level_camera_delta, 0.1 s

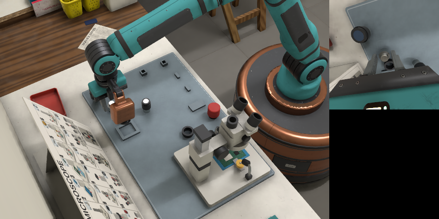R -195 1144 868, 1 100 0, 86 0 51, 39. Camera 1183, -1 80 59, 100 2 0

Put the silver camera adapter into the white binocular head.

R501506500500500500500
